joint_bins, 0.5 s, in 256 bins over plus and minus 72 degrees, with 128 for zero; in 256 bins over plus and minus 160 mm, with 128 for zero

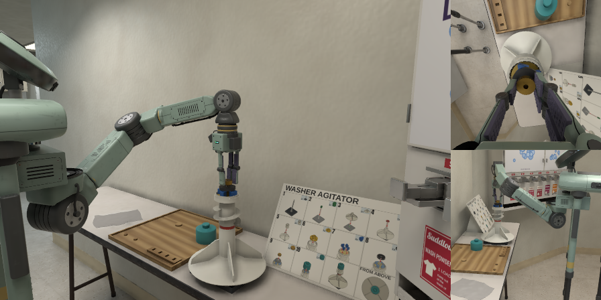R joints -28 122 77 88 57 102 -154, 666 -202 1066, 0 0 -100, 100 -6 0, 30. Torso joints 598. Base. Camera 7 -867 1305, 69 71 -16, 72 -70 0

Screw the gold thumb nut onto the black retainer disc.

133 116 117 128 140 140 190 41 127 128 128 128
